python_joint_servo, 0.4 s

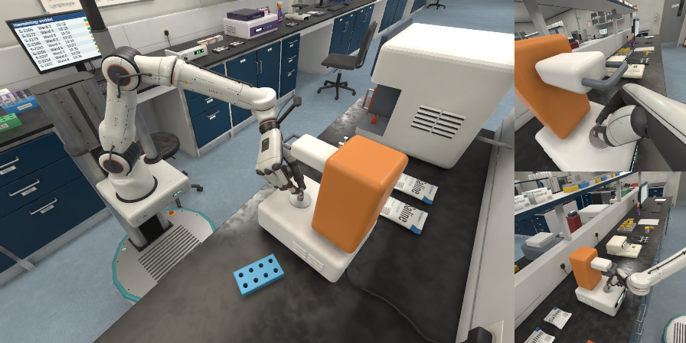R joints -40 19 93 -82 78 137, 698 263 172, 68 14 -72, 20 -98 -1, 0, tips 19 60 176, 23 87 178, 9 63 94, -15 59 84, -31 58 76. Torso joints 432. Camera 921 -194 703, -48 55 -68, 77 64 -2
arm.servo_j([-0.698, 0.334, 1.618, -1.428, 1.362, 2.399])
arm.gripper.move(0.000)
arm.move_thumb(0.019, 0.060, 0.176)
arm.move_index(0.023, 0.087, 0.178)
arm.move_middle(0.009, 0.063, 0.094)
arm.move_ring(-0.015, 0.059, 0.084)
arm.move_little(-0.031, 0.058, 0.076)
torso.move(0.432)

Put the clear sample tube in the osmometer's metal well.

arm.servo_j([-0.697, 0.335, 1.621, -1.429, 1.357, 2.404])
arm.move_thumb(0.021, 0.065, 0.175)
arm.move_index(0.023, 0.083, 0.177)
arm.move_ring(-0.015, 0.060, 0.084)
arm.move_little(-0.030, 0.058, 0.076)
